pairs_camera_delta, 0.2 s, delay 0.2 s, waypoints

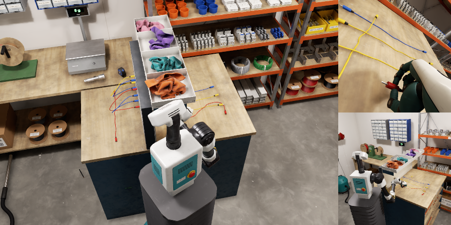R 105 39 2222, 1 59 81, 17 -80 57, 0, tips 18 36 105, 21 57 108, 7 45 62, -10 43 56, -22 41 51. Base. Camera 1691, -3 -68 -73

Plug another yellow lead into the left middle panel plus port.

position x=-19 y=+36 z=+6 rotation rx=-2.9 ry=-1.4 rz=+0.0 grip=-1 thumb thumb_x=+4 thumb_y=+12 thumb_z=-6 index index_x=+1 index_y=-12 index_z=-8 middle middle_x=+0 middle_y=-1 middle_z=+1 ring ring_x=+0 ring_y=+0 ring_z=+0 little little_x=+1 little_y=-2 little_z=+1 | base forward=+0 left=+0 turn_left=+0.0
